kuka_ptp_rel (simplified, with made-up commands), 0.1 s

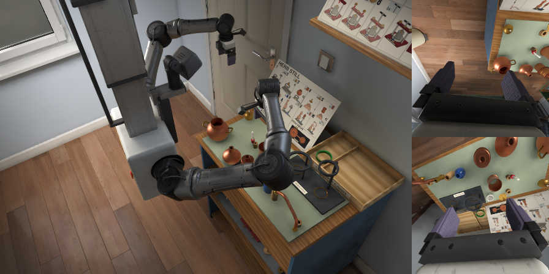R joints 121 38 -95 105 -62 97 -112, 456 -151 1179, 0 0 -100, 0 100 0, 94. L joints 133 49 -116 91 117 -98 38, 516 326 1190, 0 0 -100, 0 -100 0, 94. Torso joints 278. Base. Camera -60 -944 2115, 22 65 -73, 92 -39 -8

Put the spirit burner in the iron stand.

SET_base({forward -4.3, left 27.0, turn_left -0.94})
